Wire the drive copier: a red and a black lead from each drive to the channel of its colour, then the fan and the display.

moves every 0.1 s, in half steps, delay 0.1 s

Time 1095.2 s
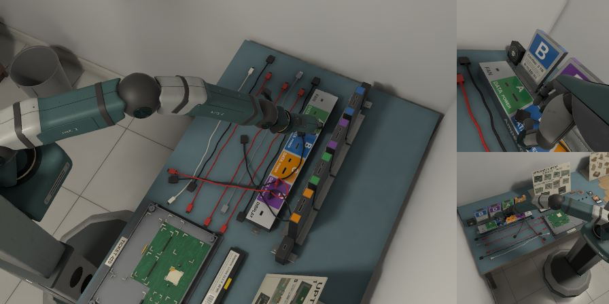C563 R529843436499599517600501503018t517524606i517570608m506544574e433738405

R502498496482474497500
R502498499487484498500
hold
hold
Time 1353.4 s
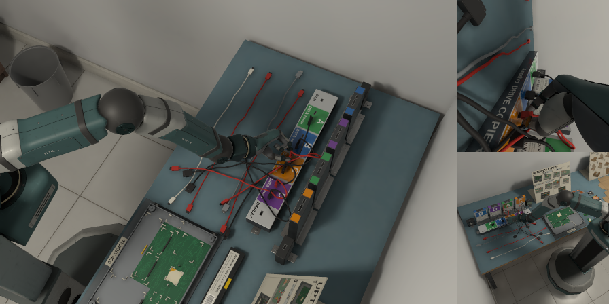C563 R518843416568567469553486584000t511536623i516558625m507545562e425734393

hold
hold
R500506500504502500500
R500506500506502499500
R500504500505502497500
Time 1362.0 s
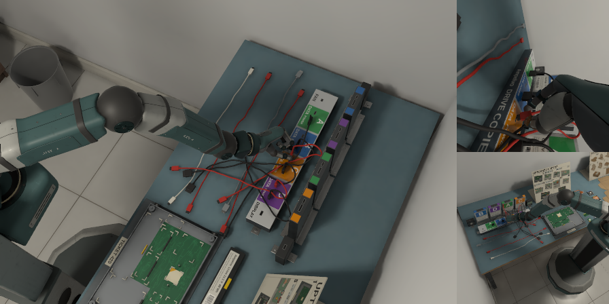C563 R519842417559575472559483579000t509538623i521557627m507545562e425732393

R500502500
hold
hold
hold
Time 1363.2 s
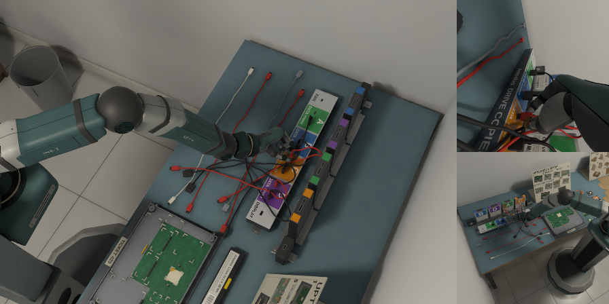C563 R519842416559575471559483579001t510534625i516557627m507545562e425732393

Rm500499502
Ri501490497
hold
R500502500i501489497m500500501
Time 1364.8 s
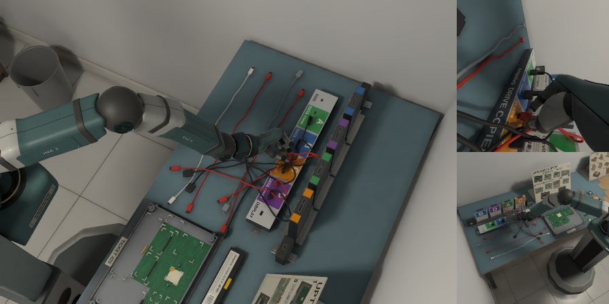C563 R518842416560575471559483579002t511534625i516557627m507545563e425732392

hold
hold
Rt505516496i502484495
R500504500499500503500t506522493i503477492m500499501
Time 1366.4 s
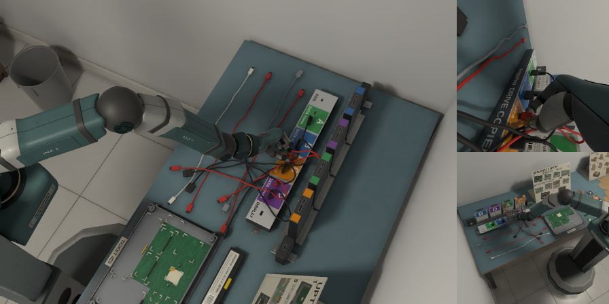C563 R518843416559575471559484579000t509536625i517557627m507545563e425732393

R498510497
R497510495t510531487i506466484
R495512496
hold
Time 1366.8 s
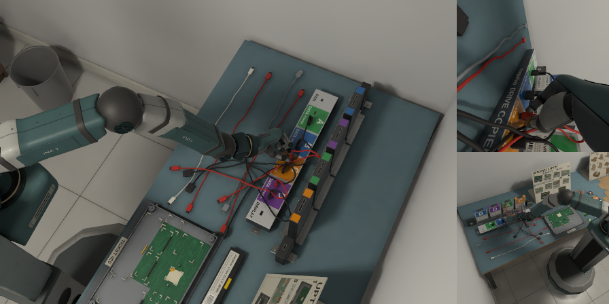C563 R518843416559575471559484579000t508537624i516558627m507545563e425733393

R497512495
hold
hold
R497514495t511534484i508461480
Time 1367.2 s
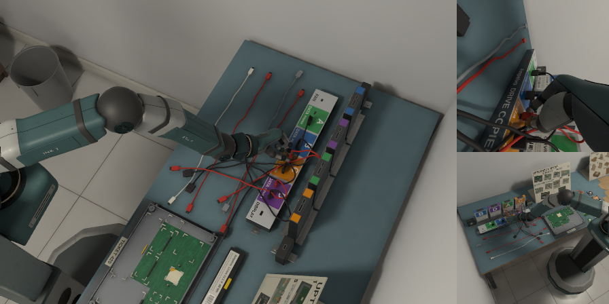C563 R518843416560575471559484579000t507537624i516558627m507545563e425733393

R497514495501502502500t511535483i508460479
R496516493
R496516493501502502500t512535483
R495518491501502502500
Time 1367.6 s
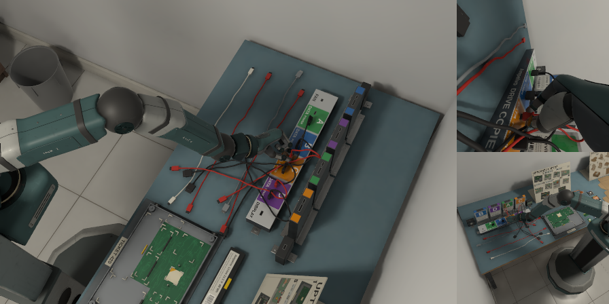C563 R518844416560575472559482578000t506539623i516558627m507545563e425733393

R495518491501502502500
hold
R496516493
hold
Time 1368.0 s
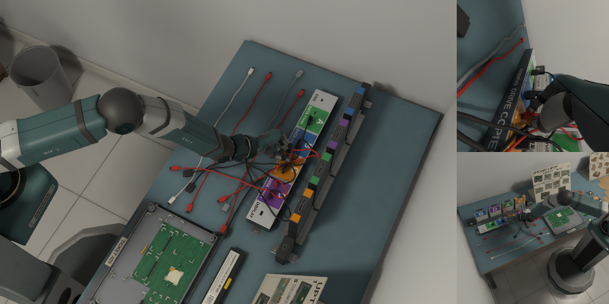C563 R518844416560575472560481578000t505540623i516559627m507545563e425734393

hold
R497510495t513529488i507462482
R500506496t513526489i506465484
R501502497t512524491i505467486
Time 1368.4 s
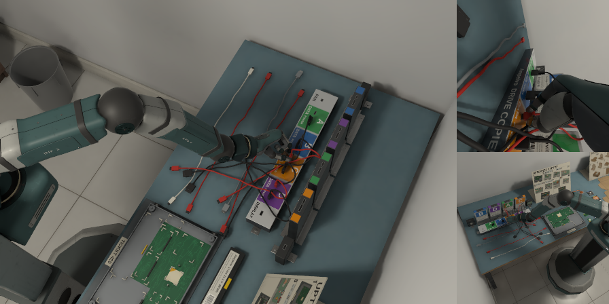C563 R518844416560575472560481578000t505540623i516559627m507545563e425733392

R503500498498500501500t512523492i505469487
R502500499t512522492i505470488
Rt511522492i504471488
hold
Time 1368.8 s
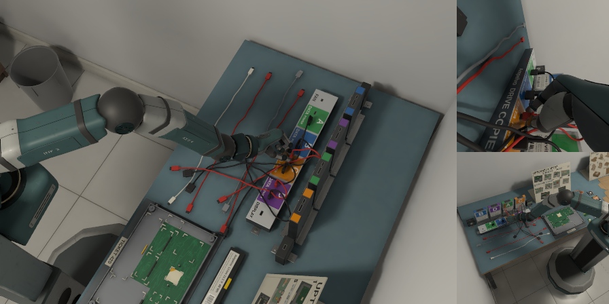C563 R518844416560575472560482578000t506538624i516558627m507545563e425733392

Rt511522492i505472489
Rt510520493i504474490
R501500497t510517495i503477492
Rt510516496i504479493
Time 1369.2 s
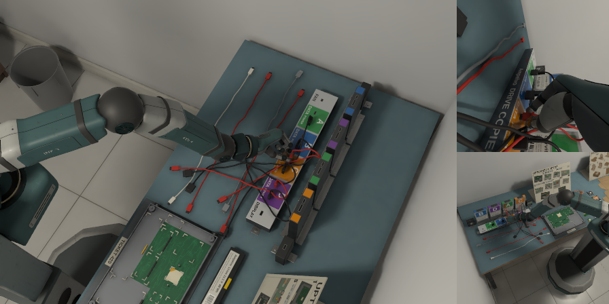C563 R518843416560575472560482578000t507538624i517558627m507545563e425733392

Rt509514496i502480493
R499502498i498482494
Rt507513496i497483494
R498504497i500484495
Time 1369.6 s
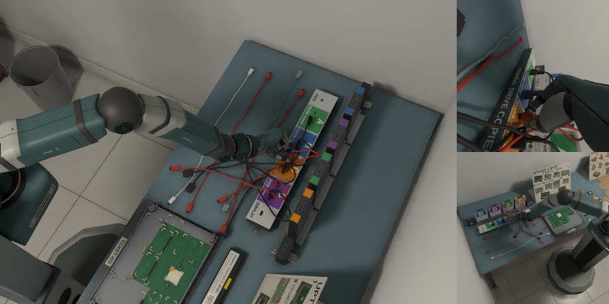C563 R518843416560575472560482578000t508536625i518556627m507545563e425733392

hold
Rt508515496i503485495
hold
hold
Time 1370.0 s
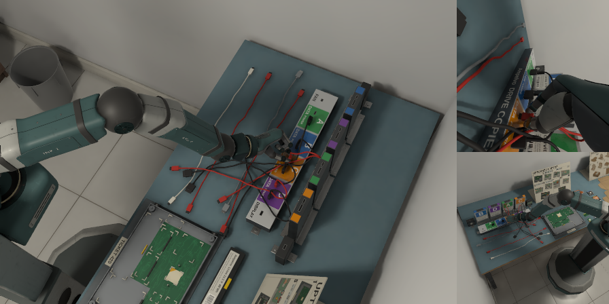C563 R518843416560575472560482578001t509534625i517556627m507545563e425733392

R499502498
R499502498498500501500
R499500498497498502500
R500498500495498503500
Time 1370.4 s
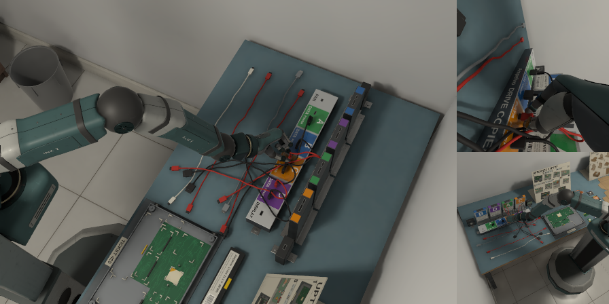C563 R518843416560575471559483579001t509534625i518555627m507545563e425732392

R500496500495498503500
R500494500495498503500
R500496500497498502500
R500498500
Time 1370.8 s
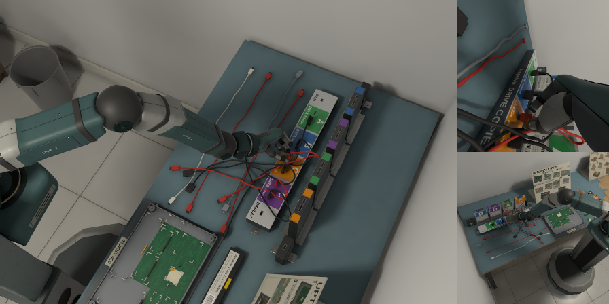C563 R518842416558575470558487580001t509532625i518554626m507545563e425731392

hold
hold
R492494510500498500500
R481488519499496498500
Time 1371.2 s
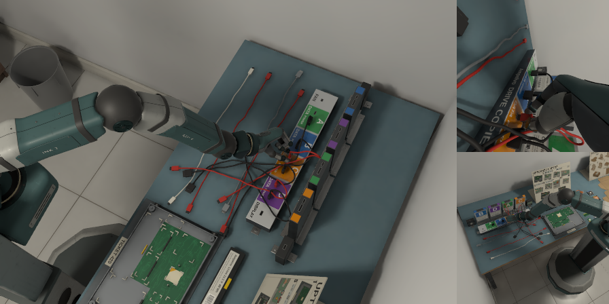C563 R517841417559575470558487580002t509532625i518553626m507545563e424730393

R470486523501496497500
R465488524503496498500
R469492521
R474494516503498501500
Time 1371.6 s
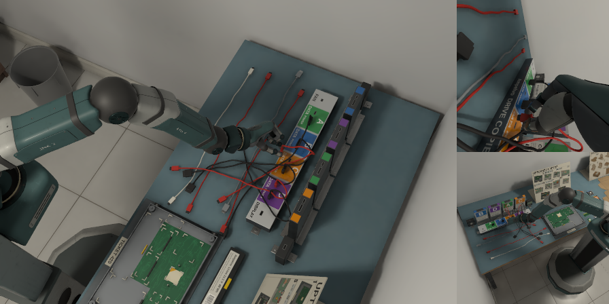C563 R511839421561575473555485582002t509532625i518553626m507545563e423726395

R485498509
hold
hold
hold
B504500500
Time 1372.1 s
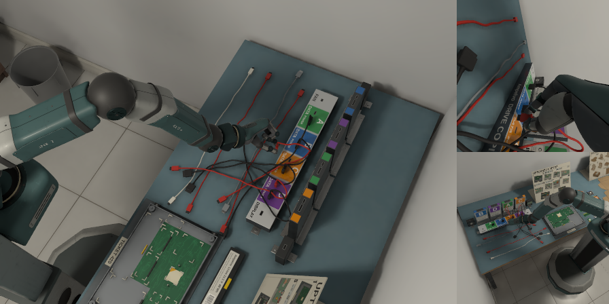C563 R509839423560575474555484582002t509532625i518553626m507545563e422725396

B516500500
B532500500
R501502506499500498500 B545500499
B551500499
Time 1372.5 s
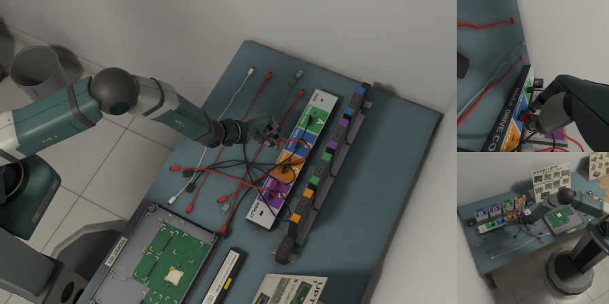C563 R512838431561575474555484582002t509532625i518553626m507545563e426725407

B548500499
B539500500
B523500500
hold
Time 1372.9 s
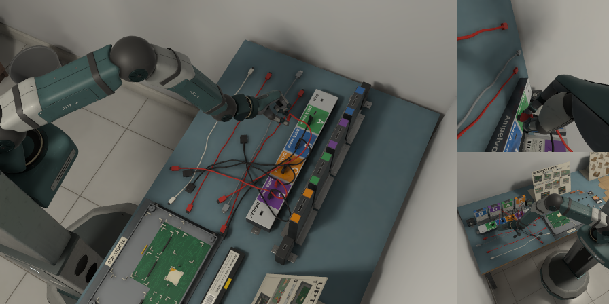C563 R519839449561575474555484582002t509532625i518553626m507545563e433725422

hold
R498498497
hold
hold
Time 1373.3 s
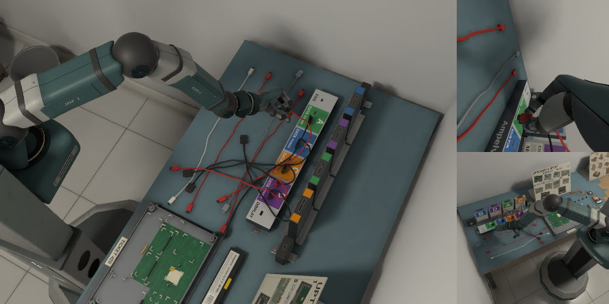C563 R519838448561575474555484582002t509532625i518553626m507545563e433725422

hold
hold
R487500459504508500500
R474502420509516499500
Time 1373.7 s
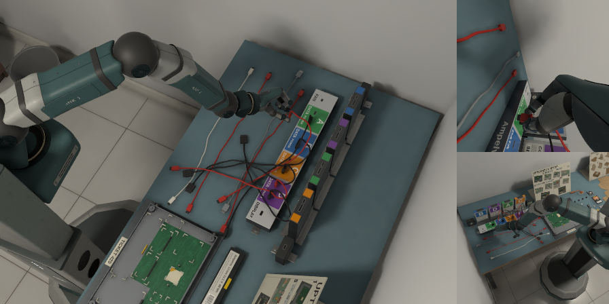C563 R519838448561575474555484582002t509532625i518553626m507545563e433724421

R471500398511520498500
R474500399511522498500
R494504410509520499500
R513510422506518499500
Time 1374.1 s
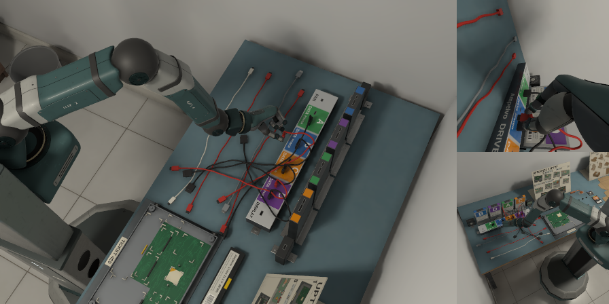C563 R513839428557576471567477571002t509532625i518553626m507545563e435721412

R526512439503514498500
R527512460502508499500
R518508480500504500500
hold
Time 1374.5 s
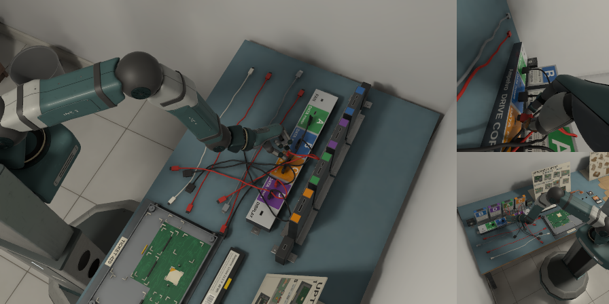C563 R518841417555577468572475564002t509532625i518553626m507545563e436724407

hold
hold
R500500500
hold
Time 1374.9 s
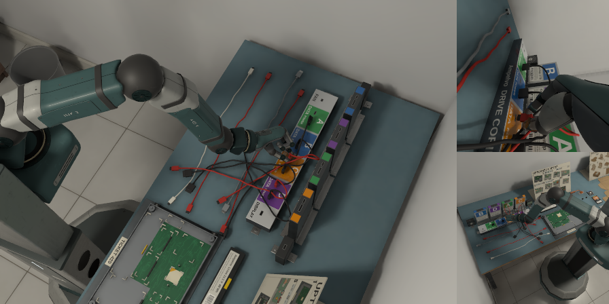C563 R519841416555577468572475564002t509532625i518553626m507545563e436724407

hold
hold
hold
hold
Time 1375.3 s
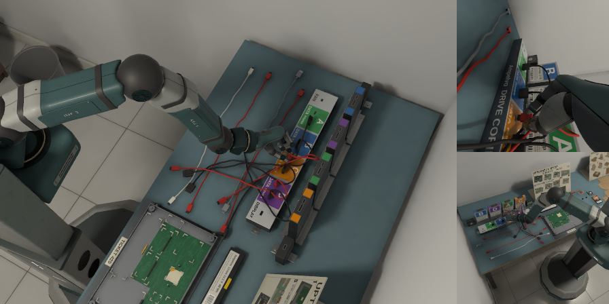C563 R519841416555577468572475564002t509532625i518553626m507545563e436725407

hold
hold
hold
hold
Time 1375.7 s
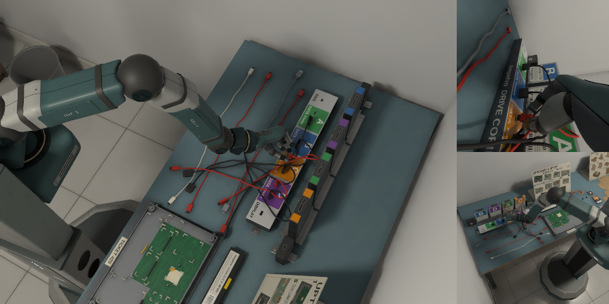C563 R519841416555577468572475564002t509532625i518553626m507545563e436725407

hold
R498502501500500496500
R498504501499498494500
R498504501497498495500
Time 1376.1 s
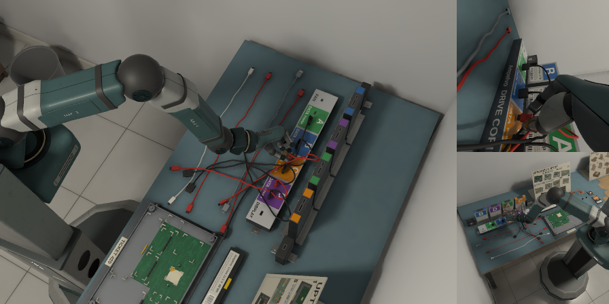C563 R518842416557576468572474565002t509532625i518553626m507545563e437725407

R498504501498498497500
R500504500
R500504500
R500504500
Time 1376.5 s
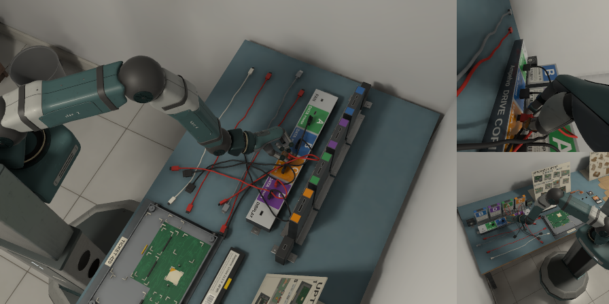C563 R518842416559574467570473566002t509532625i518553626m507545563e437727407

hold
hold
hold
hold
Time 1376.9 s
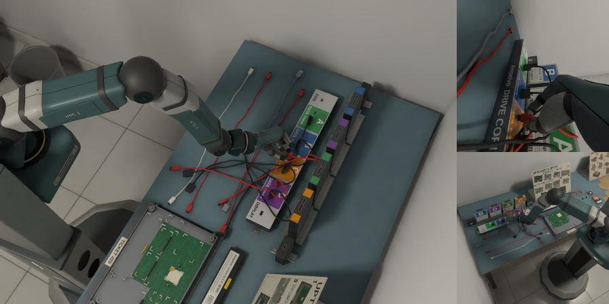C563 R518842417559574467570473566002t508532625i518553626m507545563e437727407

R499500498499500503500
hold
R502500499499500503500
R502502499499500503500
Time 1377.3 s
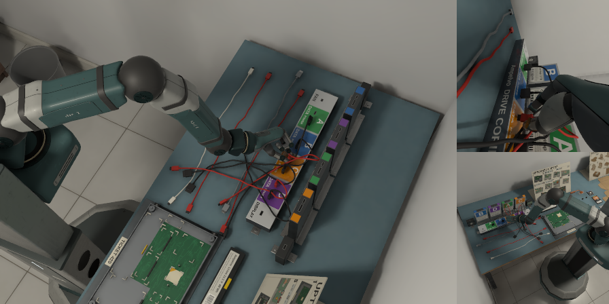C563 R518842416558575467571474566002t509532625i518553626m507545563e437726407

R502502499499500503500
hold
R500504500
hold
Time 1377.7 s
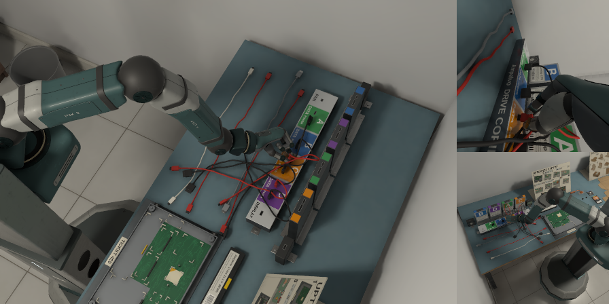C563 R518843416557575467571475566002t508532625i518553626m507545563e437726407

hold
Rt508520495i501486495
R499504498t508521495i501485495
R499506498502502499500
hold
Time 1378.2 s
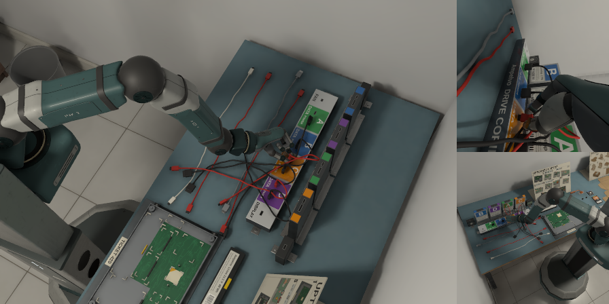C563 R518843416557575467571475566001t508532625i517554626m507545563e437726407

R499506498503502501500
R502506499503502501500
hold
hold
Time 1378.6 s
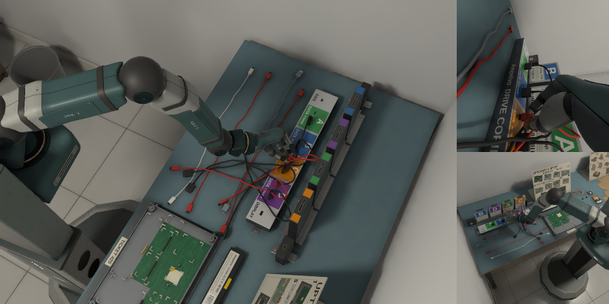C563 R518843416557576468572474564001t507534625i516555627m507545563e437727407

hold
R500502500
R500500500498498501500
R500498500
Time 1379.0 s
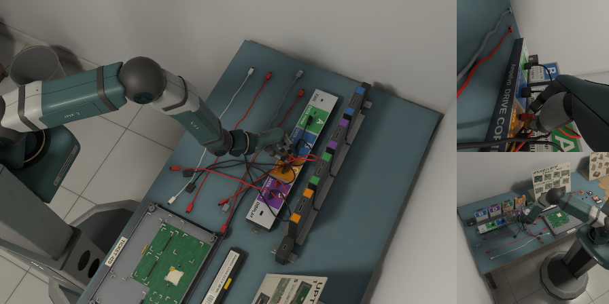C563 R518843416557576468572474564001t507534625i516555627m507545563e437726407

R499496503498498501500
R499496503
hold
R500500500
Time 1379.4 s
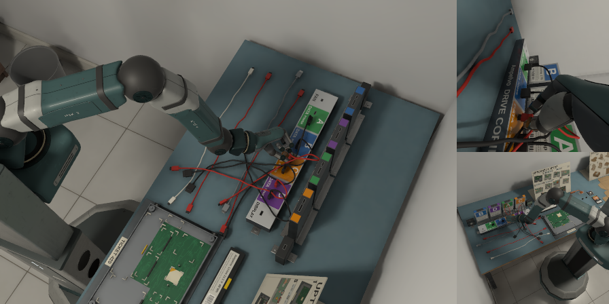C563 R518842416557576467571475565001t508533625i516555626m507545563e437726407

R500502500
R500504500
R500504500
R499506498
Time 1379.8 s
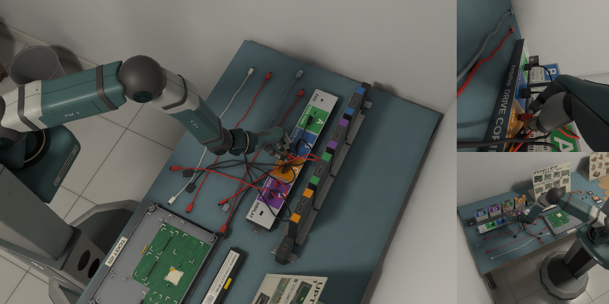C563 R518843416557576467571475565001t508533625i516555626m507545563e437726407

hold
R499504498500500500500
hold
hold
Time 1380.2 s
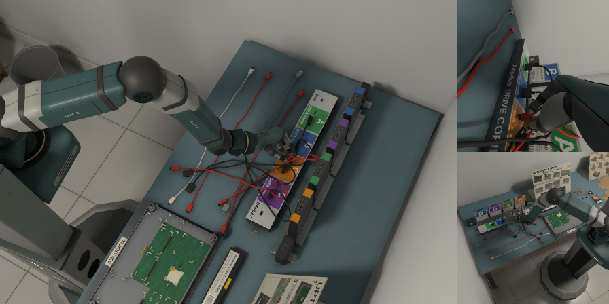C563 R518843416557575467571475565001t508533625i516555627m507545563e437726407

R500506500t508522494i503481493
Rt508522493
R500506500t509522493i503480492
R499508498
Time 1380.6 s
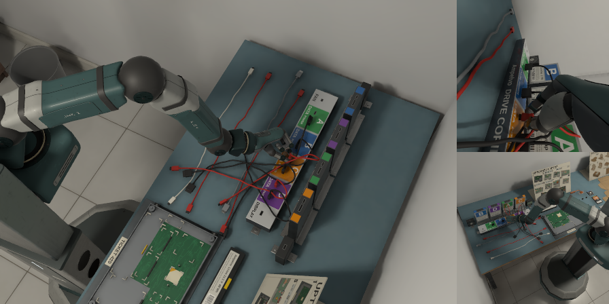C563 R518843416557575467571475565000t507535625i518555627m507545563e437727407

R499508498
R499508498
hold
hold
Rt510523493i504476491
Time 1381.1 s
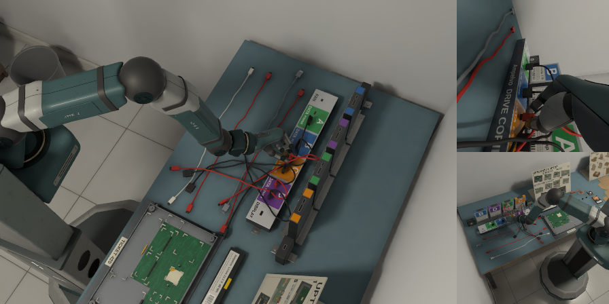C563 R518843416557575467571475565000t506536625i516556627m507545563e437727407

R499508498t511527490i505472488
R499510498t511528490i505471488
R500512496
hold
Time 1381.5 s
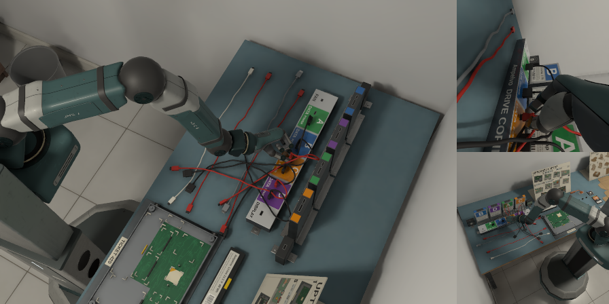C563 R518844416557575467571474565000t505537624i517556627m507545563e437727407

R497512495
hold
R498512497
hold
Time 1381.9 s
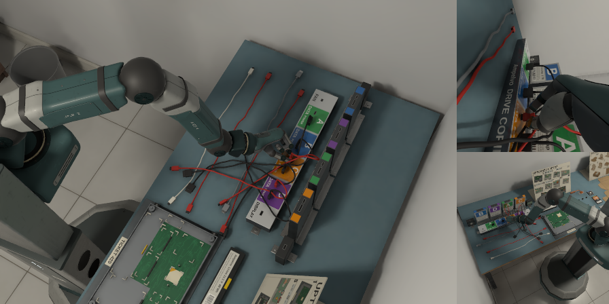C563 R518844416557575467571474565000t505537624i517556627m507545563e437728407

hold
R497512495t513530488i506468485
R496514493t513532487i506466484
Ri506466483
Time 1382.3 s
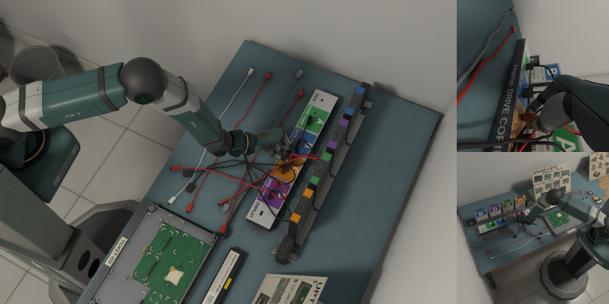C563 R518844416558575467571474565000t505537624i516556627m507545563e437728407

R498516492t513532486
hold
R496516493
hold
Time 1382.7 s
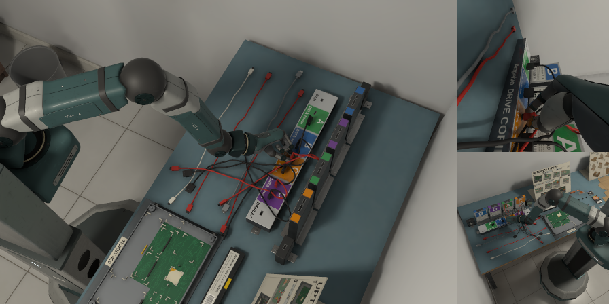C563 R518845416558575467571474565000t504540623i517557627m507545563e437728407

R495514491
R495514491499502503500
hold
hold
